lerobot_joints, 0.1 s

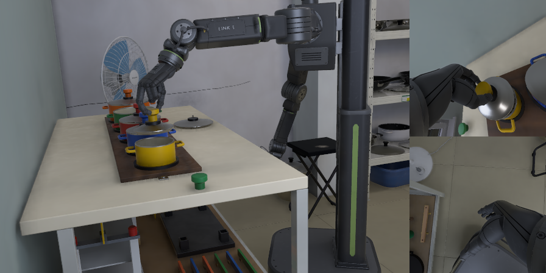R joints 7 23 -59 25 134 -12 26, 276 -276 442, 27 72 -64, 10 -68 -73, 81, tips 13 -10 103, 18 89 104, 3 90 105, -11 90 102, -24 88 86. L joints 67 91 -69 72 69 -57 37, 435 707 1003, 0 0 -100, -65 -76 0, 26, tips 25 -20 104, 18 -61 105, 4 -56 104, -9 -36 47, -18 -35 43. Torso joints 729. Base. Camera 54 1670 1177, 25 -94 -24, -97 -24 -6
{"right_j1.pos": 7.2, "right_j2.pos": 22.6, "right_j3.pos": -58.7, "right_j4.pos": 24.6, "right_j5.pos": 133.7, "right_j6.pos": -11.7, "right_j7.pos": 25.7, "right_grip.pos": 100, "right_thumb_x.pos": 12.5, "right_thumb_y.pos": -10.4, "right_thumb_z.pos": 103.3, "right_index_x.pos": 17.7, "right_index_y.pos": 89.0, "right_index_z.pos": 104.3, "right_middle_x.pos": 3.3, "right_middle_y.pos": 89.7, "right_middle_z.pos": 105.3, "right_ring_x.pos": -10.5, "right_ring_y.pos": 89.9, "right_ring_z.pos": 102.2, "right_little_x.pos": -23.7, "right_little_y.pos": 87.9, "right_little_z.pos": 85.7, "left_j1.pos": 66.5, "left_j2.pos": 91.0, "left_j3.pos": -68.6, "left_j4.pos": 71.9, "left_j5.pos": 69.5, "left_j6.pos": -56.8, "left_j7.pos": 37.0, "left_grip.pos": 32, "left_thumb_x.pos": 25.0, "left_thumb_y.pos": -20.3, "left_thumb_z.pos": 103.9, "left_index_x.pos": 18.5, "left_index_y.pos": -61.4, "left_index_z.pos": 105.3, "left_middle_x.pos": 4.1, "left_middle_y.pos": -55.8, "left_middle_z.pos": 103.6, "left_ring_x.pos": -8.9, "left_ring_y.pos": -36.0, "left_ring_z.pos": 46.8, "left_little_x.pos": -18.4, "left_little_y.pos": -35.4, "left_little_z.pos": 43.0, "t1.pos": 728.6, "forward.pos": 0.0, "left.pos": 0.0, "turn_left.pos": 0.0}

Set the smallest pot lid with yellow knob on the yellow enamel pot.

{"right_j1.pos": 7.2, "right_j2.pos": 22.5, "right_j3.pos": -58.6, "right_j4.pos": 24.5, "right_j5.pos": 133.7, "right_j6.pos": -11.7, "right_j7.pos": 25.6, "right_grip.pos": 100, "right_thumb_x.pos": 12.5, "right_thumb_y.pos": -10.3, "right_thumb_z.pos": 103.3, "right_index_x.pos": 17.8, "right_index_y.pos": 89.0, "right_index_z.pos": 104.3, "right_middle_x.pos": 3.3, "right_middle_y.pos": 89.6, "right_middle_z.pos": 105.3, "right_ring_x.pos": -10.6, "right_ring_y.pos": 89.9, "right_ring_z.pos": 102.2, "right_little_x.pos": -23.7, "right_little_y.pos": 87.8, "right_little_z.pos": 85.8, "left_j1.pos": 65.3, "left_j2.pos": 90.8, "left_j3.pos": -69.6, "left_j4.pos": 70.8, "left_j5.pos": 70.8, "left_j6.pos": -54.4, "left_j7.pos": 36.8, "left_grip.pos": 13, "left_thumb_x.pos": 20.0, "left_thumb_y.pos": -43.3, "left_thumb_z.pos": 95.9, "left_index_x.pos": 17.7, "left_index_y.pos": -47.1, "left_index_z.pos": 101.6, "left_middle_x.pos": 4.4, "left_middle_y.pos": -46.4, "left_middle_z.pos": 99.2, "left_ring_x.pos": -8.6, "left_ring_y.pos": -35.8, "left_ring_z.pos": 46.8, "left_little_x.pos": -18.0, "left_little_y.pos": -35.0, "left_little_z.pos": 43.0, "t1.pos": 728.6, "forward.pos": 0.0, "left.pos": 0.1, "turn_left.pos": 0.0}
